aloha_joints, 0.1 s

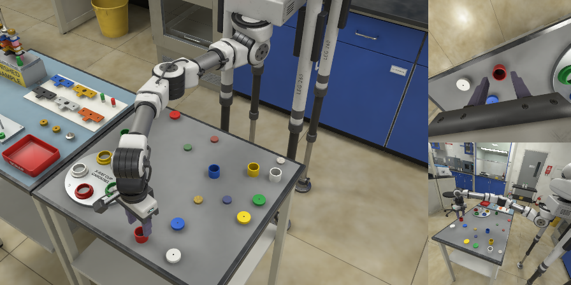R joints 18 96 -89 46 -87 95 -141, 927 65 56, 1 0 -100, -18 -98 0, 48. Torso joints 521. Base. Camera 1393 579 972, -62 -39 -69, -53 85 0
[0.305, 1.682, -1.547, 0.797, -1.517, 1.655, -2.464, 0.43, 0.521, 0.000, 0.000, 0.000]

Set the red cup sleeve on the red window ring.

[0.309, 1.677, -1.548, 0.803, -1.519, 1.649, -2.462, 0.43, 0.521, 0.000, 0.000, 0.000]
